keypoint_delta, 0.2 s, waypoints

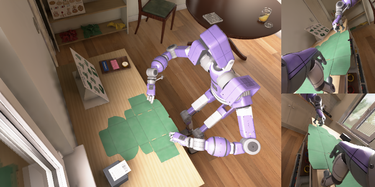R 125 1361 949, -1 97 -24, -9 -24 -97, 28, tips 17 17 107, 16 77 107, 6 44 74, -10 40 66. L 273 1360 617, -20 97 14, 80 25 -55, 27, tips 16 -18 106, 16 -76 108, 6 -43 75, -10 -40 66. Base. Camera 1377, 2 80 60, 100 -3 0

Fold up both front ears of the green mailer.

R500508500499500499499500499t500500500i500500500m500499501r500499500 L500509500503501498496499503t500500500i500500500m500500500r500500500
